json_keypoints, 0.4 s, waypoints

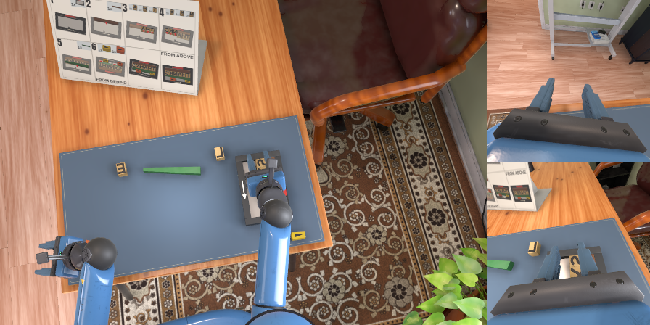R 568 -324 818, 84 -2 -53, -2 -100 1, 35. L 426 269 851, 22 76 -62, 96 -28 0, 54. Base. Camera 115 -167 2211, 31 -8 -95, -24 -97 0
{"right": {"points": [466.8, -321.0, 882.6, 568.8, -296.4, 818.3, 567.5, -351.5, 818.6]}, "left": {"points": [399.3, 178.5, 924.9, 461.5, 258.8, 851.0, 390.4, 279.4, 850.7]}, "base": [0.0, 0.0, 0.000]}

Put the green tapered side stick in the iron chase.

{"right": {"points": [496.5, -272.3, 905.0, 578.0, -209.9, 837.9, 598.1, -256.8, 838.1]}, "left": {"points": [399.5, 178.6, 924.8, 461.6, 258.9, 850.9, 390.5, 279.5, 850.5]}, "base": [0.0, -0.2, 0.000]}
